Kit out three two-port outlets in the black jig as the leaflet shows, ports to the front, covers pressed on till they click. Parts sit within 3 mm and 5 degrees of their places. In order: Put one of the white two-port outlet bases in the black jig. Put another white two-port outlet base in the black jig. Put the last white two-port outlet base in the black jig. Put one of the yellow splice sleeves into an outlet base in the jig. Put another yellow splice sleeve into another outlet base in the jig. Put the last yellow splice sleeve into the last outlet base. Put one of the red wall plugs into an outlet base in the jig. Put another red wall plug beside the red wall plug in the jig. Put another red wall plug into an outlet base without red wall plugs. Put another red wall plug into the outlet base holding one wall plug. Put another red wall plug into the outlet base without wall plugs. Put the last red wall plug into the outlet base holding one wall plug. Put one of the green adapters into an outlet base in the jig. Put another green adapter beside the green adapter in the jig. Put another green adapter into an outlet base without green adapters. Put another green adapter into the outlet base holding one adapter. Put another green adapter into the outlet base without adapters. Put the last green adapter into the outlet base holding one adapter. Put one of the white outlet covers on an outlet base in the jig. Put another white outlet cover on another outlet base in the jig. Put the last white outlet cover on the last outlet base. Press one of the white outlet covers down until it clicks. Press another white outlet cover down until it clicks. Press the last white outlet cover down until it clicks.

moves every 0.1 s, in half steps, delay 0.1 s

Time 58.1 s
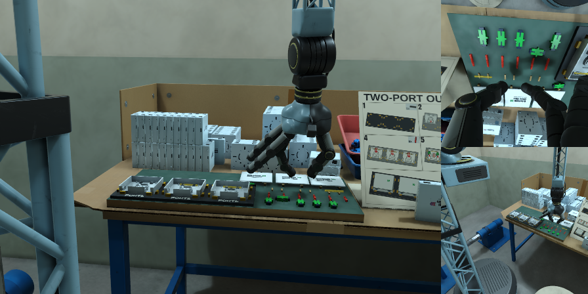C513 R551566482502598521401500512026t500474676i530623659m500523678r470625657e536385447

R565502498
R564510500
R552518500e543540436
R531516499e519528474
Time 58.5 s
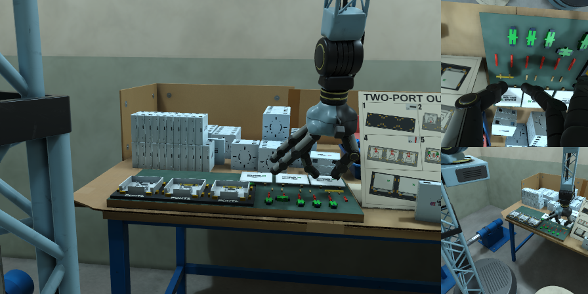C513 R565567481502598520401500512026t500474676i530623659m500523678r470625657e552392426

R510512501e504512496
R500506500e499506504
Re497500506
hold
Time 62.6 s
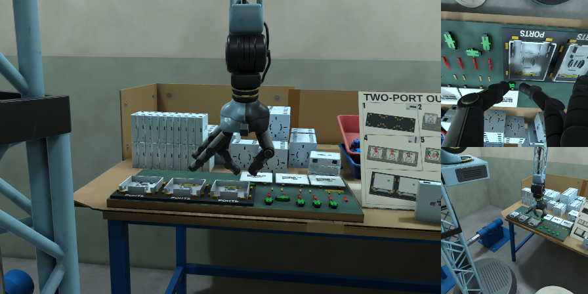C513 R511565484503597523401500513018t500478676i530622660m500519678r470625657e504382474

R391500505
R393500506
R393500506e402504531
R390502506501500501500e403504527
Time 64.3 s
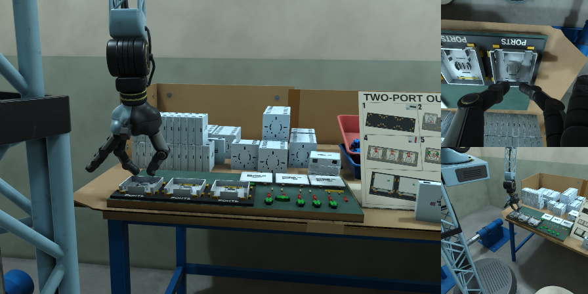C513 R451567488503596526401500513018t500478676i530622660m500519678r470625657e443387491

R549494497
R572496496
R590498497497500500500
R600498496
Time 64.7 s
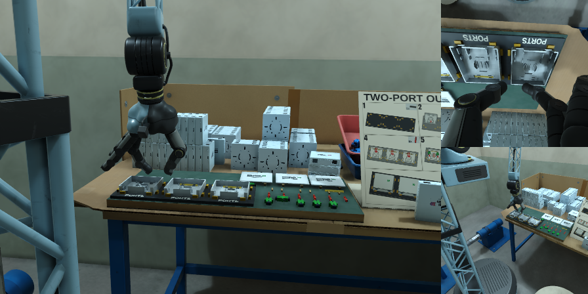C513 R463566487503597526401500513030t500473676i530622660m500526678r470625657e452386490

R605498494e608496481
R605500494
R606500495
R603500496497498500500
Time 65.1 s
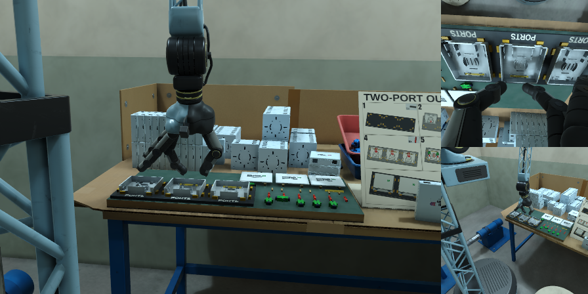C513 R486566486503597525401500513031t500472676i530622660m500526678r470625657e474385487

R603498496
R605498494
R605500494
R605500494e602498445
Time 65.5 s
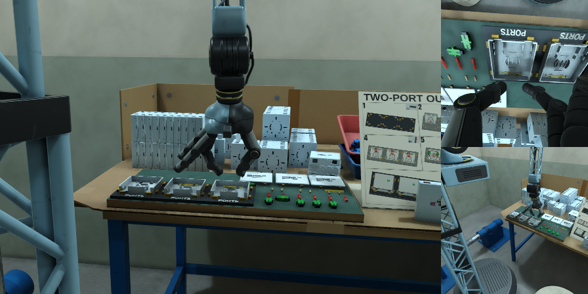C513 R508566485503597523401500512031t500472676i530622660m500526678r470625657e495384479

R603500496e601496439
R603498496497500500500
R603498496
R603498496
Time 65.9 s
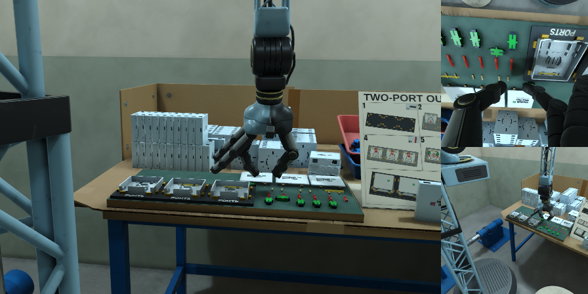C513 R530566484503597522401500512031t500472676i530622660m500526678r470625657e516383466

R599500494
R593500494500500500500
R589500496
R589498496500500500500
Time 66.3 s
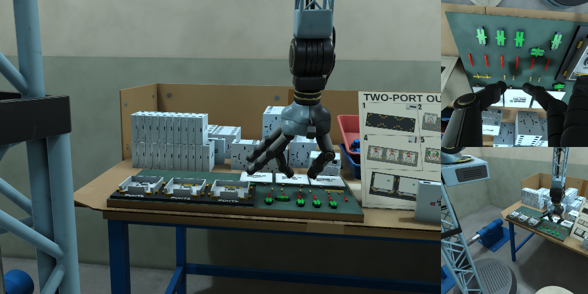C513 R551566482503598521401500512031t500472676i530622660m500526678r470625657e536385448

R582502495
R568512495500500500500
R545516499
R521514501
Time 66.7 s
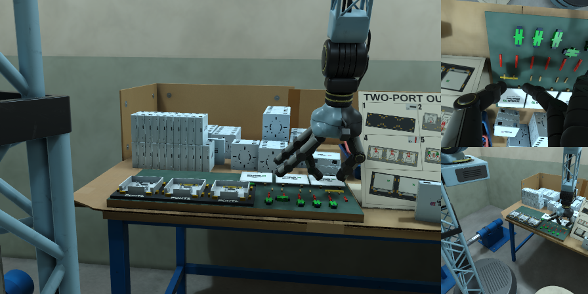C513 R567568481502598521401500512031t500472676i530622660m500526678r470625657e551392428

R508508500500502500500
R500504500
hold
hold
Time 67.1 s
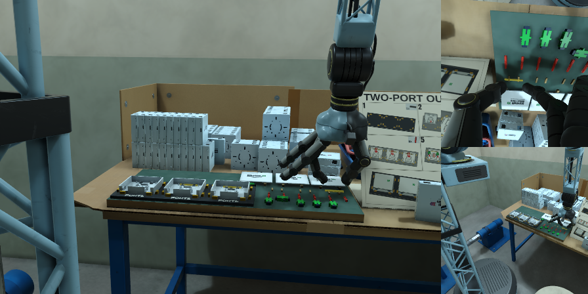C513 R569570481502598521401500512031t500472676i530622660m500526678r470625657e554395425

hold
R499502499497500500500
R499506499494502500500
R497508497492504500500
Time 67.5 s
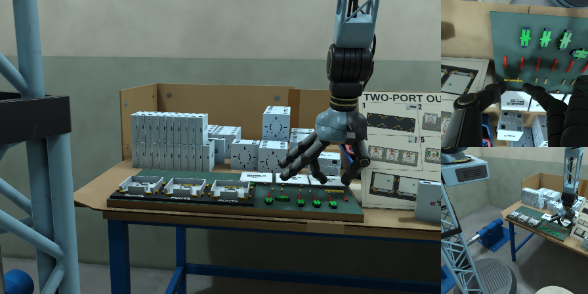C513 R569570481502598519401500513031t500472676i530622660m500526678r470625657e554395425

R497510494493504502500
R498510496
R501510499
R501510501499500499500
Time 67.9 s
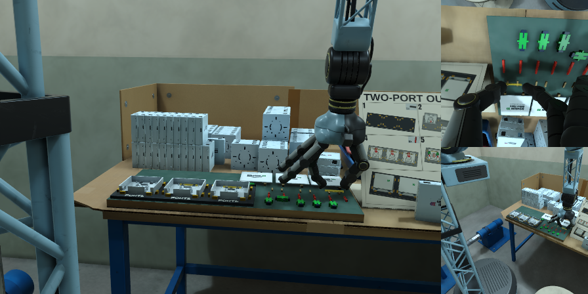C513 R568572480502599516401499515031t500472676i530622660m500526678r470625657e553397427

R499512501
hold
hold
hold
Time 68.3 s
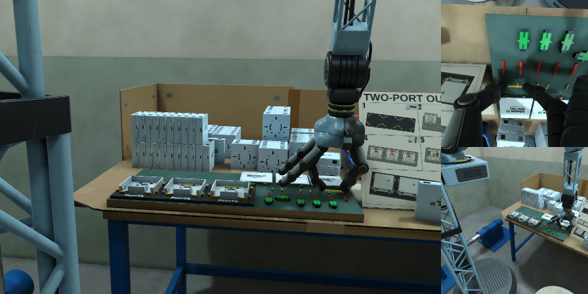C513 R568574481502599515401500515031t500472676i530622660m500526678r470625657e552399428

hold
R500500500
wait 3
R500502500
hold
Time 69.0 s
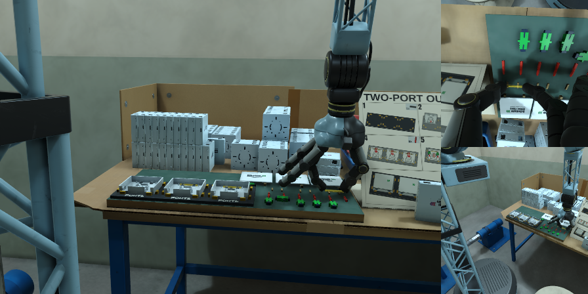C513 R568574480502599515401500515031t500472676i530622660m500526678r470625657e552399428

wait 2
Rt500503500i500503497m500497500
Rt500505500m500495500
hold
Rt500504500m500495500
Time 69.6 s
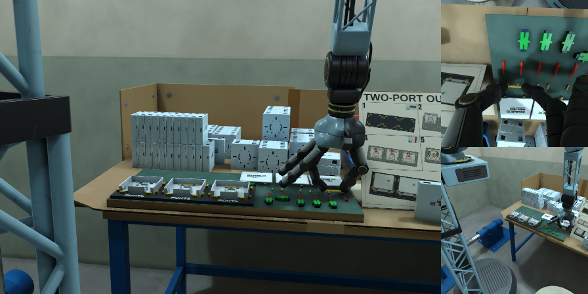C513 R569574480502599515401500515025t500475676i530621660m500523678r470625657e552399428

Rt500502499i500502498m500496499r500497502
Rt500501500i500504497m500499500r500499500
Rt500502499i500503497m500497499r500499501
Ri500501499m500496499r500497503
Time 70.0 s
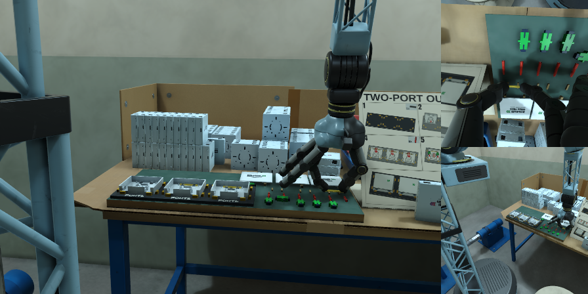C513 R569574480502599515401500515021t500477676i530622660m500521678r470623658e552399428

R499498499i500497502
R499494499i500493505r500492506
R500488500i500493505
R500484500i500494504r500495504
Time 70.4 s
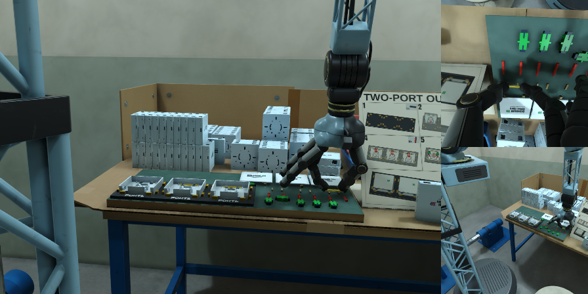C513 R568574480502599515401500515021t500476676i530618662m500521678r470618663e552398428

R500484500i500496503r500497502
R501484501
R500488500
hold
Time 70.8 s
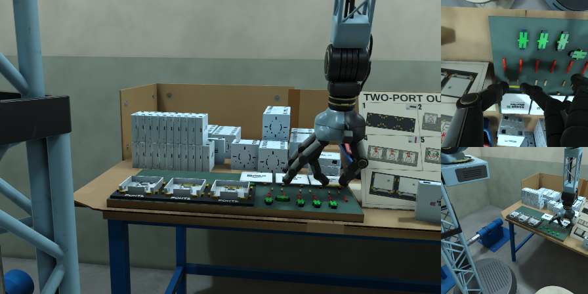C513 R569570481503599515401500515021t500476676i530613665m500521678r470613666e552395428

hold
R500500500
hold
R500498500
R500494500
R492486500
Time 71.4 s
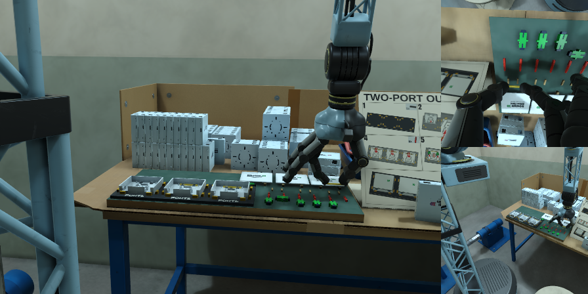C513 R568570480502599515401500515021t500476676i530613666m500521678r470613666e552395427

R477480501
R455480504503500500500
R431486506
R415494505
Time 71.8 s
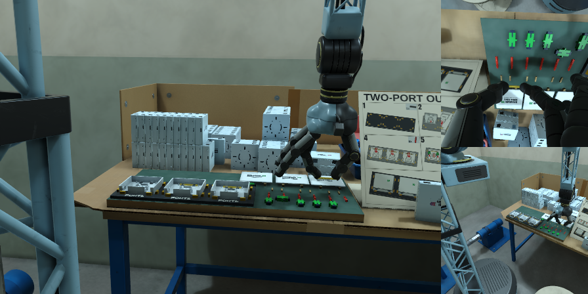C513 R562566481502599516401500515021t500476676i530613666m500521678r470613666e549389431

R408498507500500500500
R404500506501498499500e412482596
R403500504e406484590
R395502503501500499500e398490591
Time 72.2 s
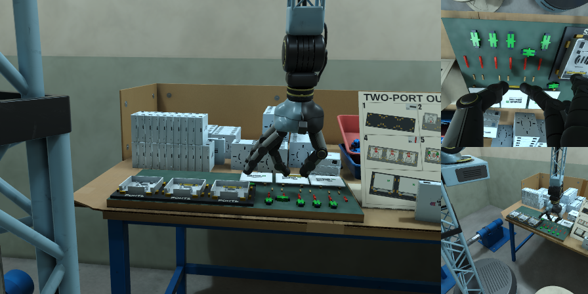C513 R543565482503598518401500514021t500476676i530613666m500521678r470613666e533383451

R393500506503500500500e396494584
R397500507
R400500504
R398500506500498500500
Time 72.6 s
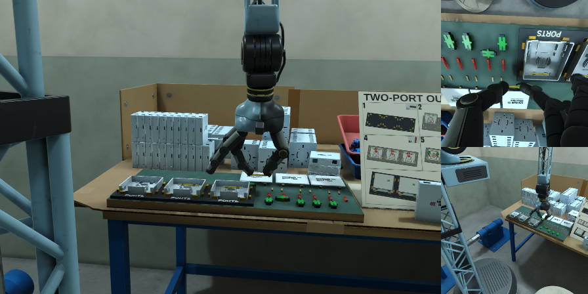C513 R520565484503598519401500514021t500476676i530613666m500521678r470613666e511382469

R397500507503498500500
R397502504
R398502503
R398500506501500499500
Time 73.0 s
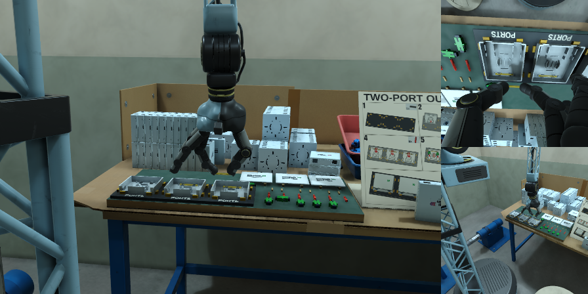C513 R498565485503598521401500514021t500476676i530613666m500521678r470613665e489383481

R397500507503500500500e403504530
R397500504e410504522
R400500504503498500500e404504520
R400500504
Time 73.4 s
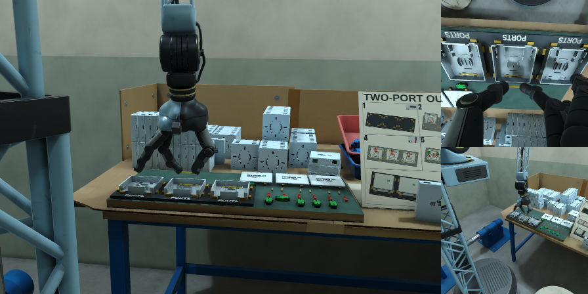C513 R476565487503597522401500514021t500476676i530613666m500521678r470613665e468383487

R401500506
R411502504503500500500
R429508502
R452512501
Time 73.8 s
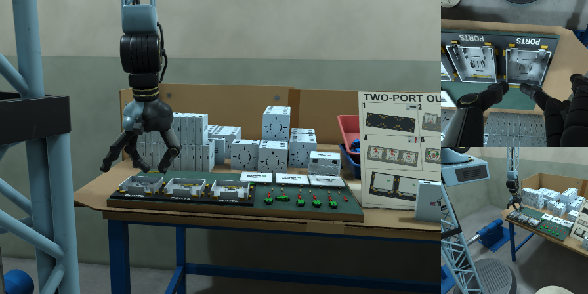C513 R456566488504597524401500513021t500476676i530613666m500521678r470613665e447384490

R475512501
R492508500
R497504500
hold
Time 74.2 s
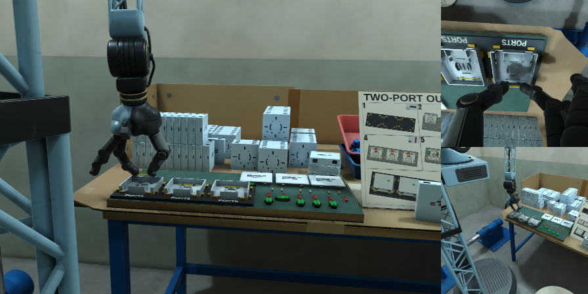C513 R451568488504597524401500513021t500476676i530613666m500521678r470613665e439387491

hold
hold
hold
R503504500
R503510500
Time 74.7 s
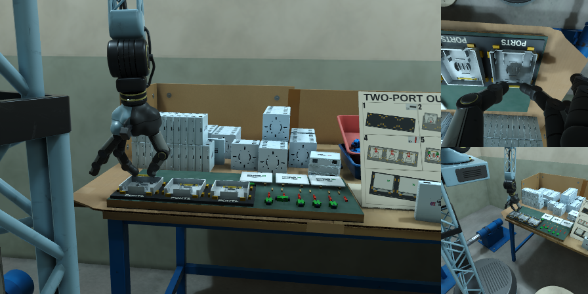C513 R451568488503597524401500513021t500476676i530613666m500521678r470613665e439387491

R503512500
R500512500
R500510500
R500510500
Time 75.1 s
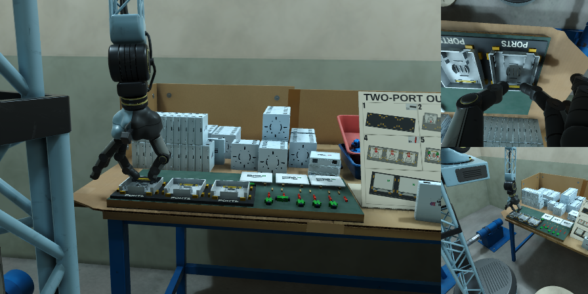C513 R451571488503597524401500513021t500476676i530613666m500521678r470613665e440390491

R500510500
hold
R501502499
R500500500
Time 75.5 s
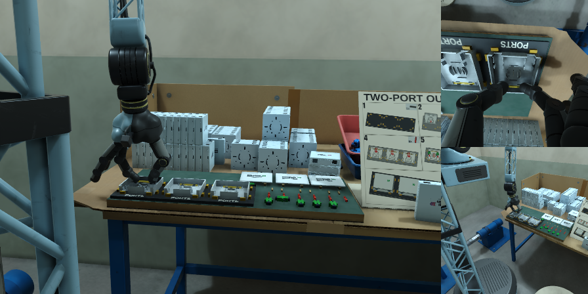C513 R451572488503597524401500513021t500476676i530613666m500521678r470613665e440391492

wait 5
Rm500497499
Rt500501500i500504498m500499500r500503498
Rt500499500i500509494m500502500r500508494
Rt500498500i500510492m500503500r500510493
Ri500507494r500509493
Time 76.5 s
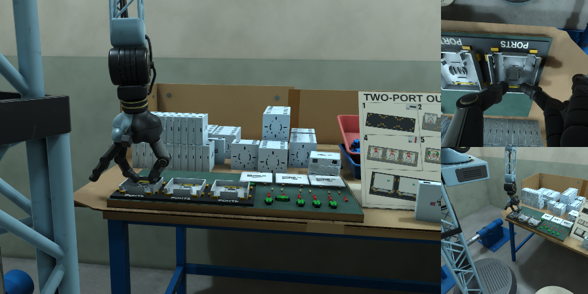C513 R451572488503597524401500513021t500476676i530618663m500520678r470616664e440391492

Rm500504500r500505496
R501498499i500504496
R501494499i500502498m500504501
R500488500m500504501
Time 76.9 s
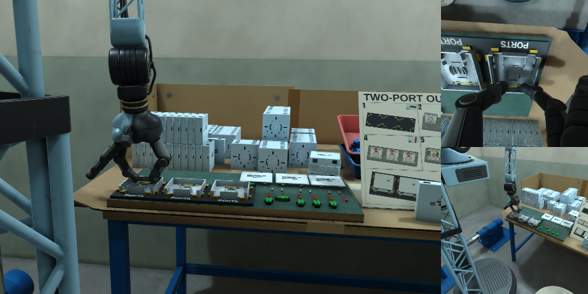C513 R452572488503597524401500513024t500475676i530624658m500522677r470625657e440391492

R500480500i500503497m500501500
R503474500500502500500m500499500
R508474500497508500500
R520482497497514500500
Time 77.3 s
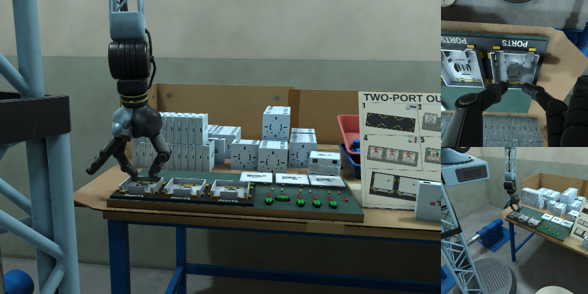C513 R452568488504597525401500514027t500474676i530623659m500525678r470625657e440387491

R535490495496524502500
R549496494494534503500
R563500494494538503500
R568500492494538503500
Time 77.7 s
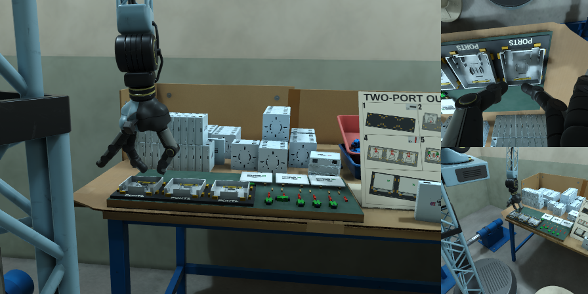C513 R459566487506598521405500530026t500474676i530623659m500524678r470625657e447384490

R568500492494536503500
R568500492494536503500
R571500492494538503500
R571498492494538503500
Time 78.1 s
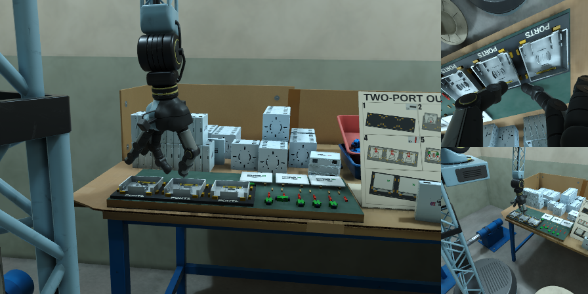C513 R473566485509599515417499556026t500474676i530623659m500524678r470625657e462383488

R571498492494538503500
R568500492496536504500
R568500492496536504500
R571498492496538504500
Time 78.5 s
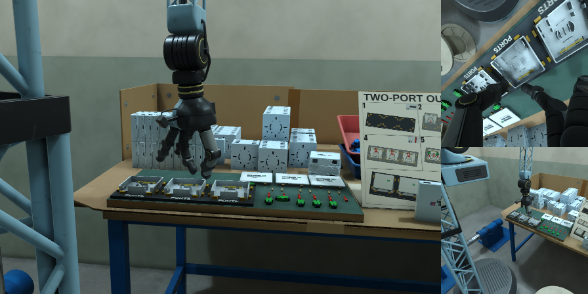C513 R488566483510599508436500577026t500474676i530623659m500524678r470625657e477382485

R569498491497538506500
R569500491499536504500
R571500492497536506500
R571500492497538506500
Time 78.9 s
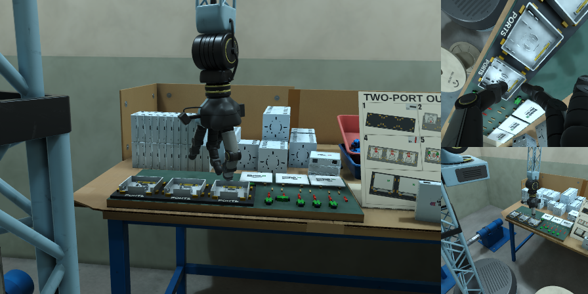C513 R503566481508600504460500592026t500474676i530623659m500524678r470625657e493381479

R569500491499538504500
R569500491500536506500
R568502492500536506500
R563506491500536506500
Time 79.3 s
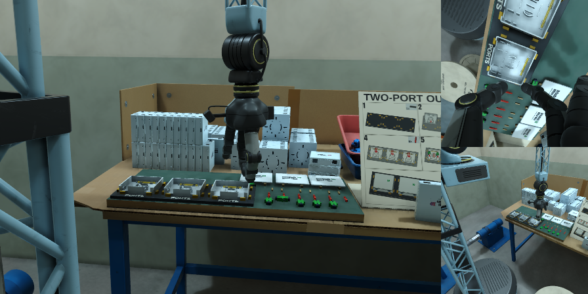C513 R518566479504600501487500599026t500474676i530623659m500524678r470625657e507381471

R551514493500532506500
R537518496500526506500
R518516498500516503500
R507512498
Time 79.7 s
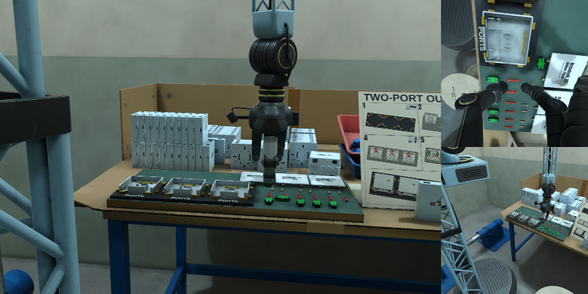C513 R529568478500600500511500599026t500474676i530623659m500524678r470625657e517385465

hold
hold
Ri500502498m500499500
R500504500t500504500m500496500
